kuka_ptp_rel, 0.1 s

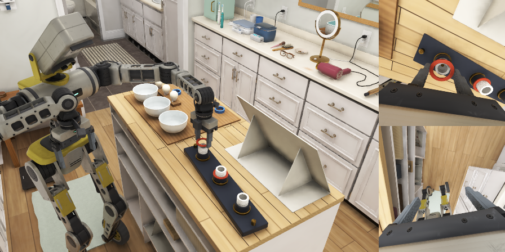R joints 111 46 -86 116 -68 100 -108, 360 -162 211, 0 0 -100, 0 -100 0, 110. L joints 93 37 -88 64 -90 94 -76, 564 274 106, 0 0 -100, 98 -22 0, 56. Torso joints 427. Base. Camera 1164 -606 881, -51 66 -55, 79 61 0

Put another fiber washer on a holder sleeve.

L: GRIP(45.6)
